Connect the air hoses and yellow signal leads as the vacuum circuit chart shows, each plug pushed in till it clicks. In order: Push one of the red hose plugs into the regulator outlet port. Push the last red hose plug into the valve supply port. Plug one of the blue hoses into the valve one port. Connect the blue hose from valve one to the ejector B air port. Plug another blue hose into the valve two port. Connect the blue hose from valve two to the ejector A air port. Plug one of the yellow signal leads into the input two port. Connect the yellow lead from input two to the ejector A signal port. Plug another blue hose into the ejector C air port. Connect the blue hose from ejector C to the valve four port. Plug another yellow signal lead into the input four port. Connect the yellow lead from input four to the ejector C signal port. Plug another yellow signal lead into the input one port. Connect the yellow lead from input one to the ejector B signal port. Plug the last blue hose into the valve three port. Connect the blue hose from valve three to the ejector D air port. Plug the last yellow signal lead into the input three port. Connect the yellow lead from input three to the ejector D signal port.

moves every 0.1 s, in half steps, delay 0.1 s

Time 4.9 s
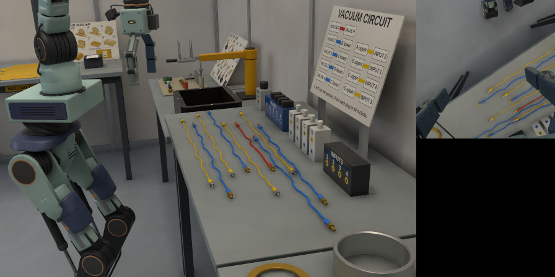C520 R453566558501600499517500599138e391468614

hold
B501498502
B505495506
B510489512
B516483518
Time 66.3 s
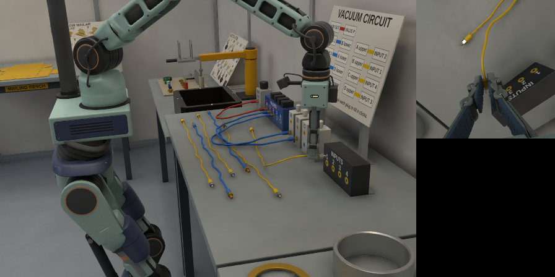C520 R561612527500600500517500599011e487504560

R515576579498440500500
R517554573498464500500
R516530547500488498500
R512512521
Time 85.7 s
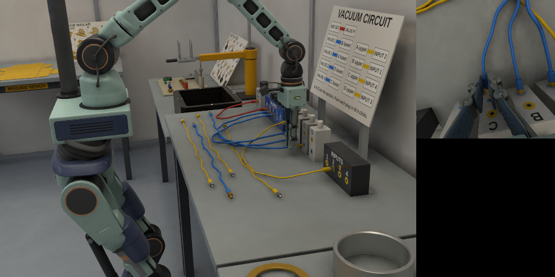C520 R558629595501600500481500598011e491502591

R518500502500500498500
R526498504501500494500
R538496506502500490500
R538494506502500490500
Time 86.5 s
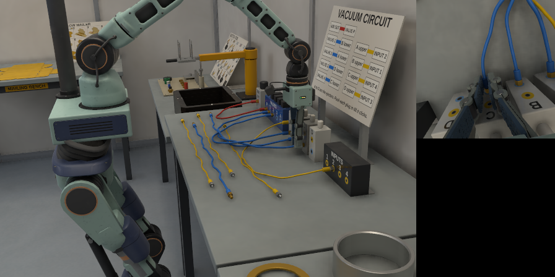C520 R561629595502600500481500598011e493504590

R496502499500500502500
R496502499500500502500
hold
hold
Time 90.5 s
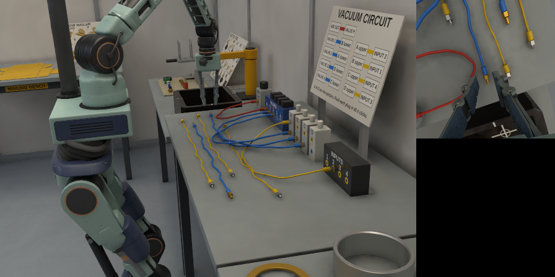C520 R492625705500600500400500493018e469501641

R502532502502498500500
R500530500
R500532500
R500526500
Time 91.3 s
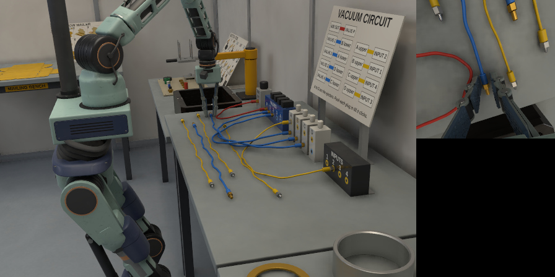C520 R493635704501600501400501492021e470505643

R501502494
hold
hold
hold
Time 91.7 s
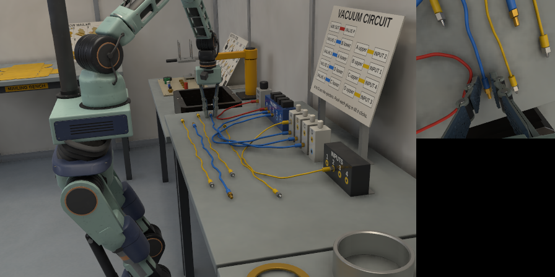C520 R493635702501600501400501492021e471504642

R502502500500500500480
hold
hold
R500500500
hold
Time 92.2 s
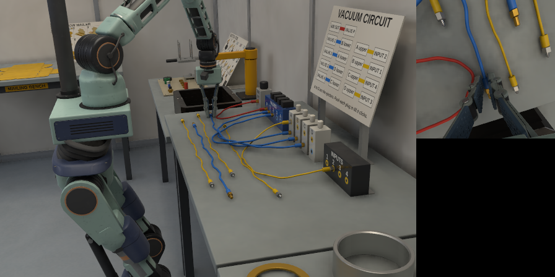C520 R493635702501600501400501492011e471505642

hold
R500482498500504500500
R501452494500508500500
R509424479500522502500
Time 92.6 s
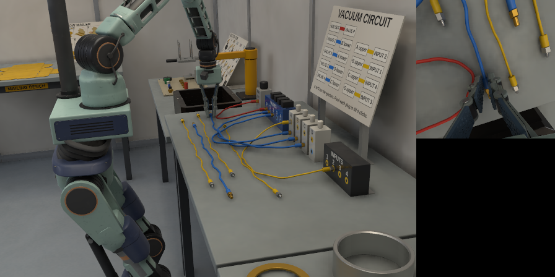C520 R493632702501600501400501494010e470502640

R518404457500546502500
R533408435500562502500
R549424417498566500500
R561452407498564502500
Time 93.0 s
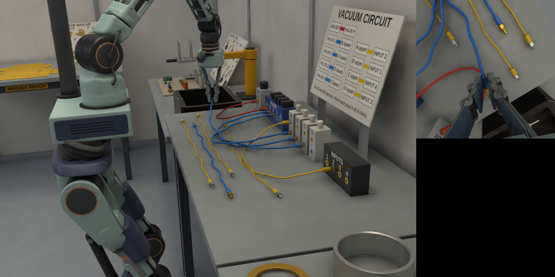C520 R498613691501600502405500530010e464488628

R570474405498564502500
R578494406500564502500
R581512409500564500500
R587528413498566500500
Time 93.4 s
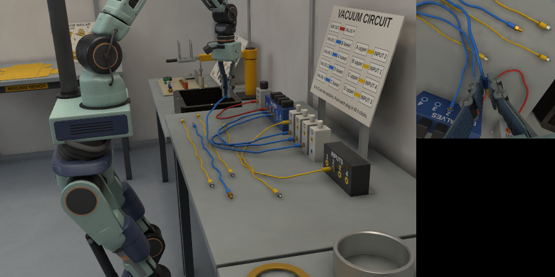C520 R512608673500600501426500567010e465485621

R587542421498564500500
R586556433498560498500
R584572443500552498500
R572568462500534498500
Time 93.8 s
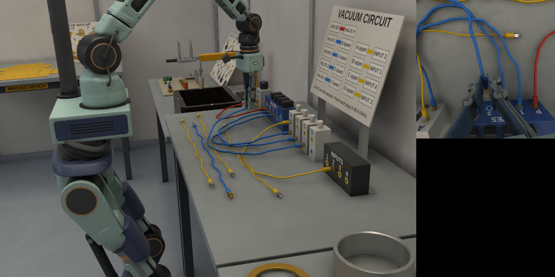C520 R531617656500600500466500594010e475491619

R553548483
R529522500
R510506502498500498500
R504500501500500498500
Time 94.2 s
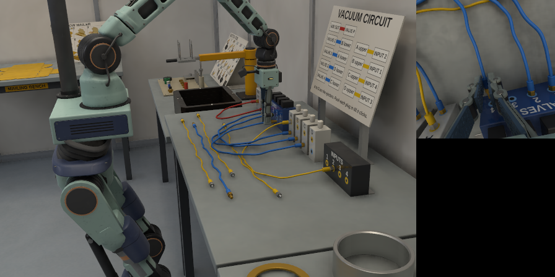C520 R543628651500600500481500598010e484501619

hold
hold
R507500504
R513500505
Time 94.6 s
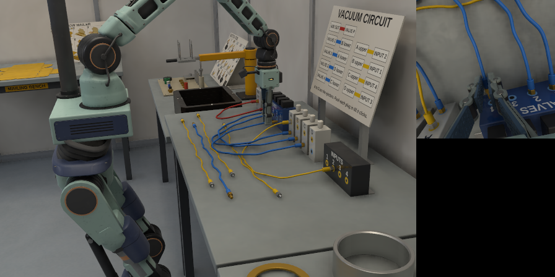C520 R544628651501600501481500598010e484502620

R515500505
R516500503
R520498504500500498500
R525496506501500494500
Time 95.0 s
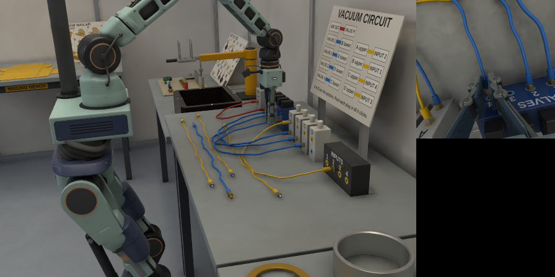C520 R547628652501600500481500598010e485503620

R531494507502500490500
R535492508502500490500
R535492508502500490500
R525492506
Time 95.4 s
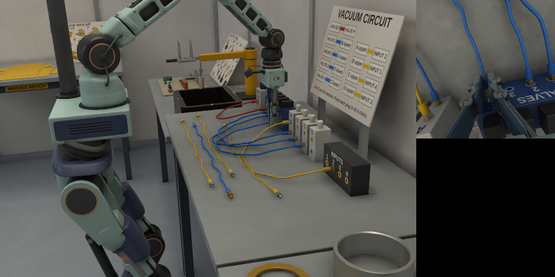C520 R550628652502600500481500598011e486505621

R511496505503500497500
R498500502502500502500
R496500501
R496500501500500502500
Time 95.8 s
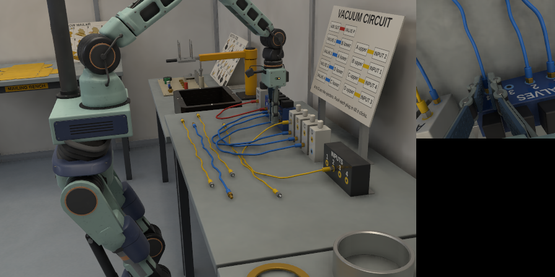C520 R550628652501600501481500598010e486505620

hold
hold
R496502501500498500512
hold
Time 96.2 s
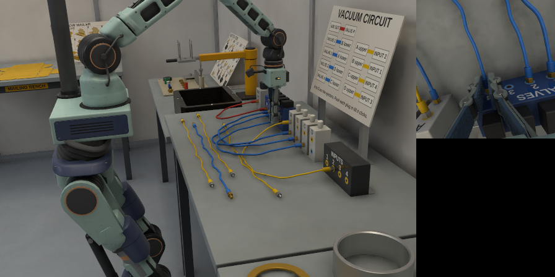C520 R550628652501600500481500598010e486505620

R498500502500500502500
hold
R500496498
R495470495
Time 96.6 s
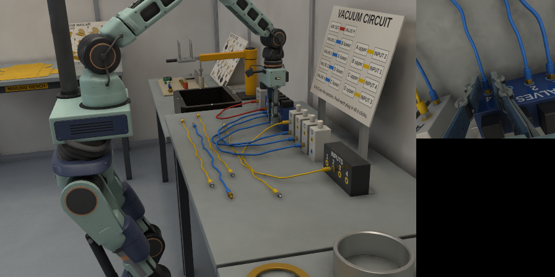C520 R549628653500600500481500598023e486505620

R489442485500502500500
R477430454500510500500
R470434422500522500500
R469450397500532500500
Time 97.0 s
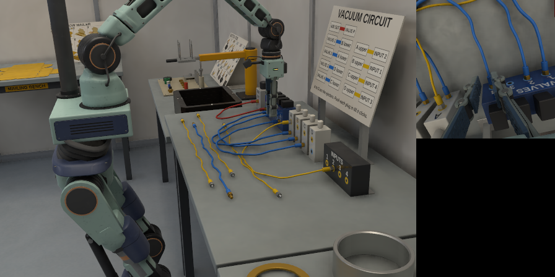C520 R546616646501600500486500599023e479493614

R472468383500540502527
R479482381500542502500
R482488377500542502500
R484494376500542502500
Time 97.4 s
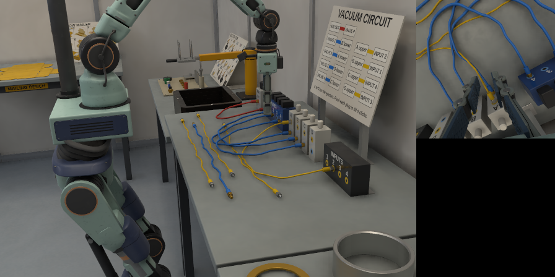C520 R541609620501600501516499599038e473484603

R488498379500542500500
R488500377498544500500
R490500379498542502500
R492502379500542502500
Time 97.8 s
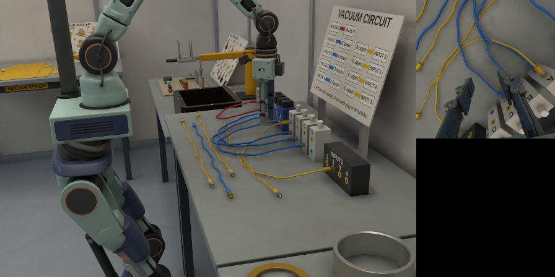C520 R538609596502600501543499590050e471482596

R494506378500542500500
R493508374498542500500
R494508376498542500500
R496510380500542500500
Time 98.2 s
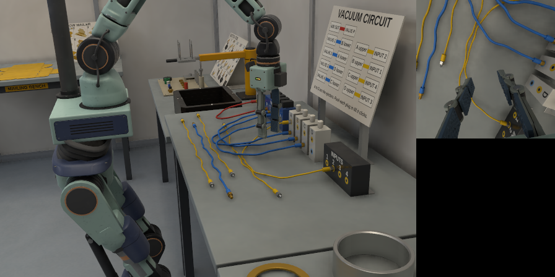C520 R537610566501600500572499569050e473483585

R496512380500542500500
R498516377498542500500
R499520385498540500500
R499524410498528500500
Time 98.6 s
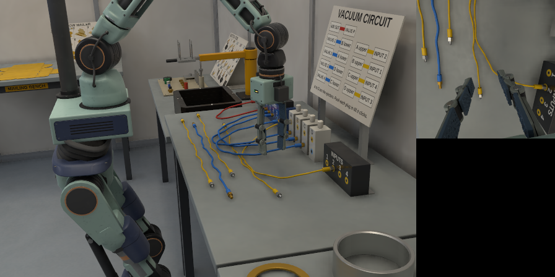C520 R536613539501600500591499542050e479489574

R499526438498514500500
R501516469
hold
hold
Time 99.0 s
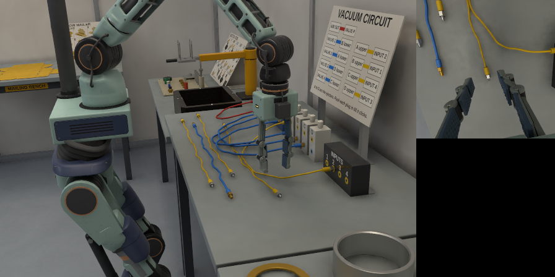C520 R536617528501600500594499533050e481493570

R500500500
R500504500500500500473
R500514502
R499526504
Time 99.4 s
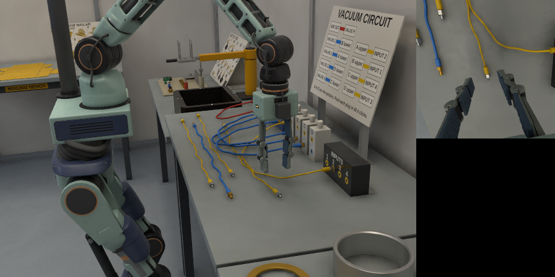C520 R536617528501600500594499533049e481493570

R500540502500502500500
R500546502
R500542502
R500534502
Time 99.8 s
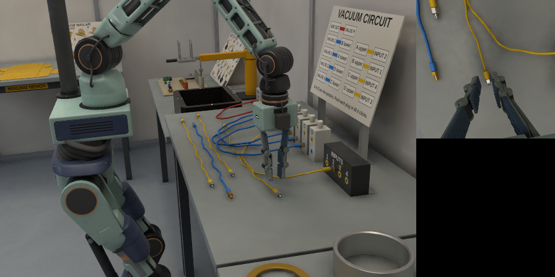C520 R536625528501600500595499532023e484497569

R500532502
R500530500
R500526500
R500516500
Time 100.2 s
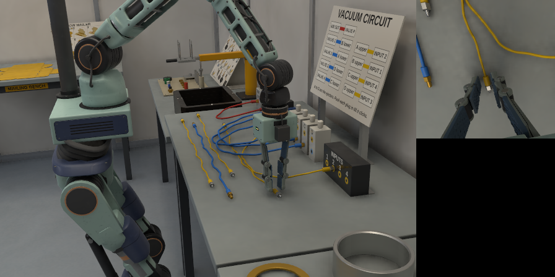C520 R536633528501600500595500533023e488501567

R500506500
hold
hold
R500500500500500500478
hold
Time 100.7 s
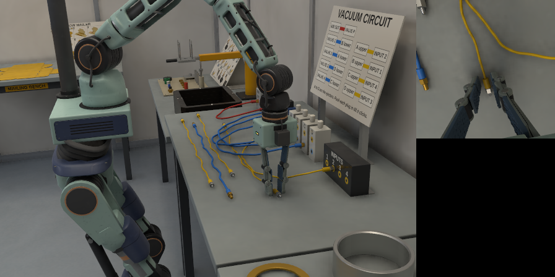C520 R536635528501600500595499533022e488502567

hold
hold
hold
hold
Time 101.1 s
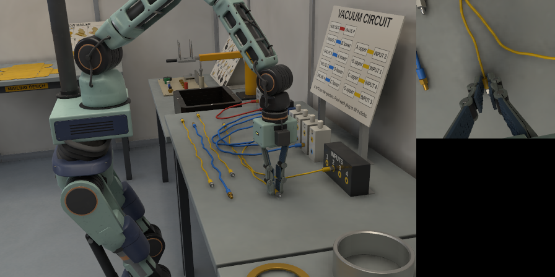C520 R536635528501600500595499533011e488502567

R501486496500498500500
R502458490500492500500
R506430471500478500500
R514416446500456500500
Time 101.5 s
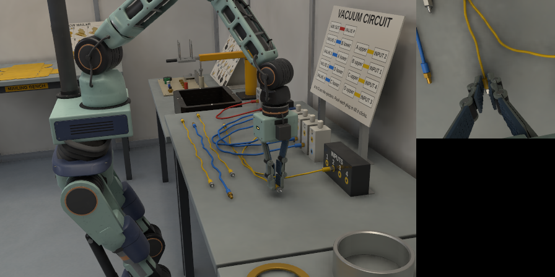C520 R537626526501600499592499540011e485498567

R525420426500440500500
R533430413500434500500
R543442407500434500500
R555460406500436500500
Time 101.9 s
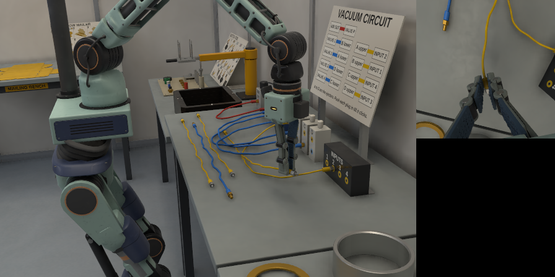C520 R544610508501600500563500578011e482500555

R571488429500436500500
R587520466498436500500
R581546516498436498500
R564560561498434498500
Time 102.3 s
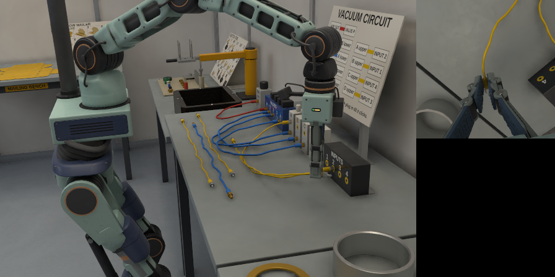C520 R560612500500600500519500598011e489519546

R544564588498442498500
R531564601498450500500
R524550585500466500500
R522530560500484498500
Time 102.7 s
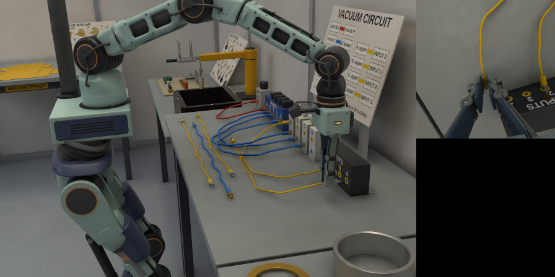C520 R568625519500600499482501598011e494521554

R515514532
hold
R502502502502500500500
hold
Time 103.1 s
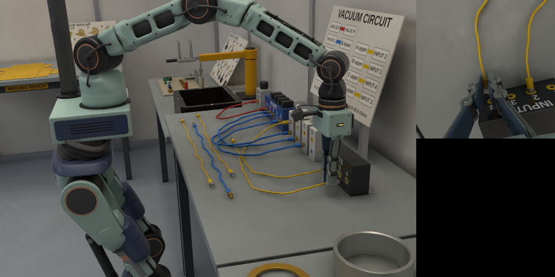C520 R570627523501600499480501598011e495522555

hold
R508500502
R516502503
R518502504
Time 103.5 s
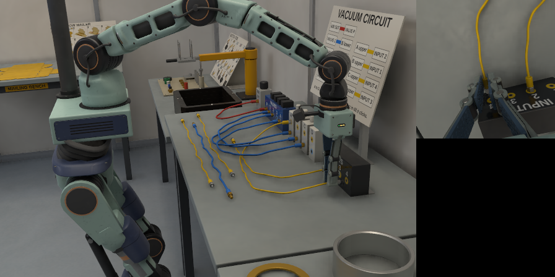C520 R571627523501600500480500598011e496524555

R516500501
R516498501500500498500
R520498504501500494500
R523498505
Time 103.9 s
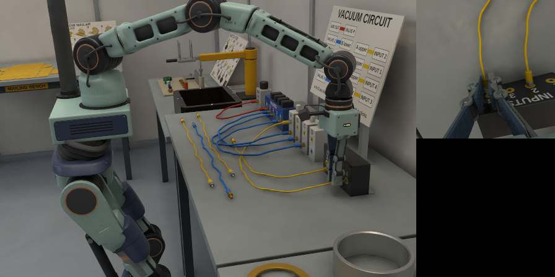C520 R573627524501600500480500598011e497527556

R528496504500500492500
R528494504
R518494504
R508498502500500498500
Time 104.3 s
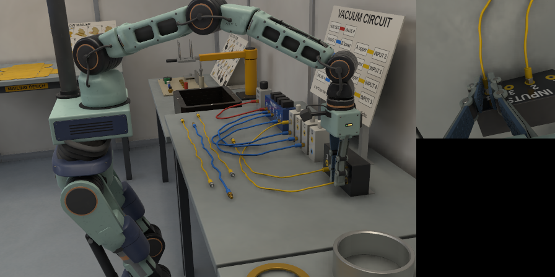C520 R575627524502600500481500598011e498528556

R498500500500500502500
R496500499
hold
hold
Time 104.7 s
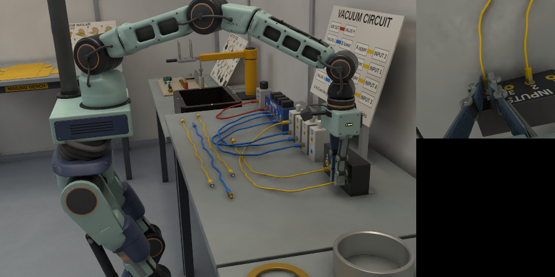C520 R575627524501600500481501598011e498528556

R498502500500500502512
hold
hold
hold
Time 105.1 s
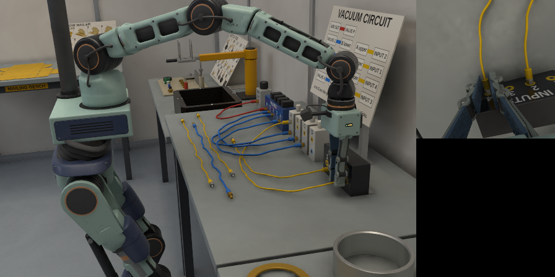C520 R574627524500600499481501598023e498528556

hold
hold
R496482501
R489452504
R471430522500492500500
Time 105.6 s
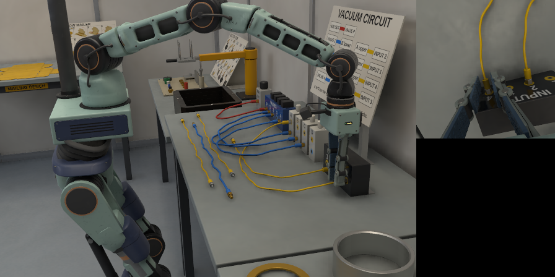C520 R574625524500600499481501598023e497527556

R446428552500478500500
R429440581500466500500
R425460598500458500500
R428478605502454502527
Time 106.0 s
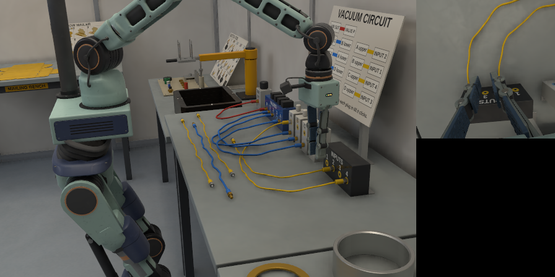C520 R560610539502600499459502591023e485499564

R429488611502450502500
R430492614500450502500
R432496614500452502500
R436500615501452504500
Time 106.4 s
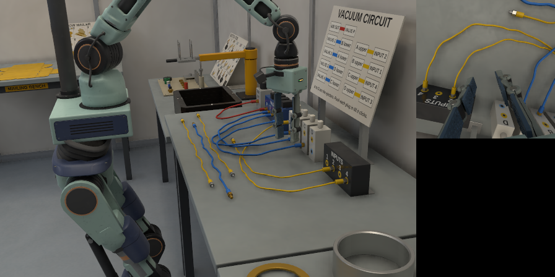C520 R546608561502600499432503573048e476488571

R438504615501452504500
R439506618502450502500
R440506616502452500500
R441510618502452502500
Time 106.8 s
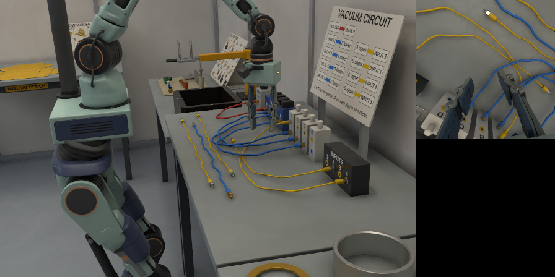C520 R530610590502600499408502539050e467479582

R444512617502452502500
R444516615502452502500
R444518615502452500500
R453524602502460500500
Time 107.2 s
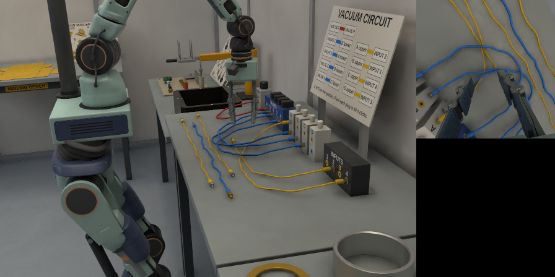C520 R519612612501600499400501507050e465477588

R465528576502474500500
R480524545502488500500
R492510517
R499502504
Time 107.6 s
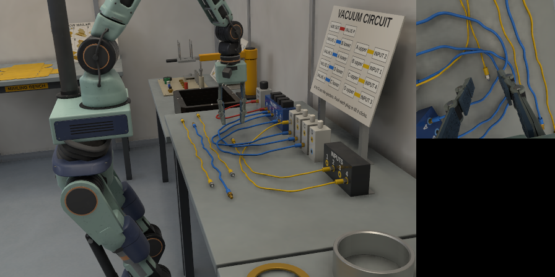C520 R512617626501600500400501490050e467479595

hold
hold
R502514498500500500473
R505528497
